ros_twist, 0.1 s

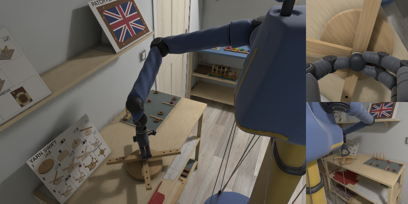R 631 149 98, -1 0 -100, -58 82 0, 22, tips 0 -25 158, 15 20 160, -15 19 159. Base. Camera 282 994 1112, 25 -78 -58, -96 -28 -4

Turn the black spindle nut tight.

twist: {linear: {x: -0.003, y: 0.000, z: -0.002}, angular: {x: 0.00, y: 0.03, z: -0.18}}
gripper: {position: 0.007}
thumb: {thumb_x: 0.000, thumb_y: 0.000, thumb_z: 0.000}
index: {index_x: 0.000, index_y: 0.000, index_z: 0.000}
middle: {middle_x: 0.000, middle_y: 0.000, middle_z: 0.000}
cmd_vel: {linear: {x: 0.000, y: 0.000}, angular: {z: 0.00}}
